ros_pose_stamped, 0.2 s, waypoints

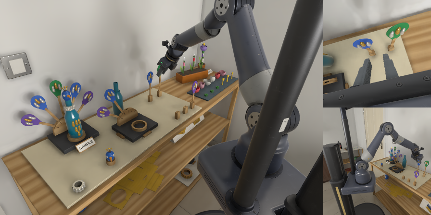R 685 128 200, 50 23 -83, 50 -87 6, 28. Base. Camera -302 481 625, 80 -29 -52, -33 -94 2
pose: {position: {x: 0.6853, y: 0.1275, z: 0.2001}, orientation: {x: -0.922, y: -0.256, z: -0.286, w: 0.046}}
gripper: {position: 0.0279}
base: {forward: 0.0000, left: 0.0000, turn_left: 0.000}

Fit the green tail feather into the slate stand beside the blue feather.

pose: {position: {x: 0.7238, y: 0.1004, z: 0.1801}, orientation: {x: -0.925, y: -0.250, z: -0.278, w: 0.067}}
base: {forward: 0.0001, left: -0.0007, turn_left: 0.000}
